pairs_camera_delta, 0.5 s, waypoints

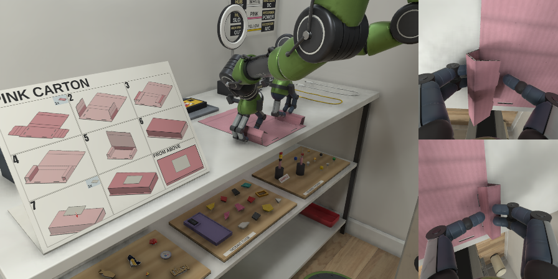R 270 -88 1197, 26 74 62, 65 -61 46, 11, tips 0 -14 129, 12 14 131, -12 14 131. L 125 -5 1078, 1 91 42, 69 -31 65, 42, tips 0 31 126, 12 -28 130, -12 -28 130. Base. Camera 429, 0 -92 -40

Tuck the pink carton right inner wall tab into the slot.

R: position x=-1 y=+2 z=+2 rotation rx=-0.2 ry=+0.0 rz=+0.0 grip=-1 thumb thumb_x=+0 thumb_y=+0 thumb_z=+0 index index_x=+0 index_y=-1 index_z=+2 middle middle_x=+0 middle_y=+0 middle_z=+2 | L: position x=+0 y=+6 z=+1 rotation rx=-0.8 ry=+0.0 rz=+0.2 grip=+1 thumb thumb_x=+0 thumb_y=+2 thumb_z=+3 index index_x=+0 index_y=+1 index_z=+0 middle middle_x=+0 middle_y=+1 middle_z=+0
